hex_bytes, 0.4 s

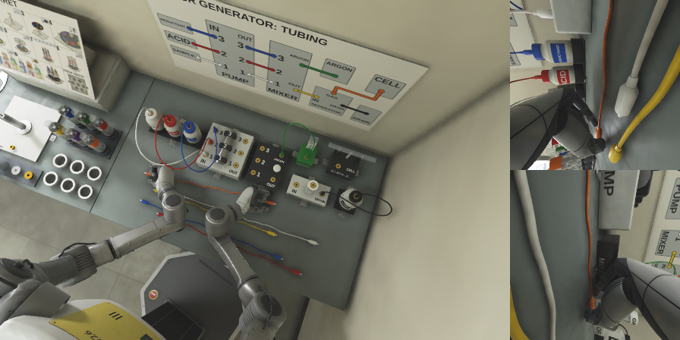R 47 1220 170, 81 57 -13, 15 0 99, 14, tips 15 29 134, 16 72 136, 7 47 80, -11 43 71. L -396 1220 276, -79 57 20, -24 0 -97, 13, tips 15 -30 134, 16 -72 135, 7 -47 80, -11 -43 71. Base. Camera 1231, 0 97 23, 100 0 0

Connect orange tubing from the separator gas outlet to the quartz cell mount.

800800800800800800EF380A83080C8087AB7FD800800800800800800804800805800800800F278097C080080A83E800800800800800800800800800800
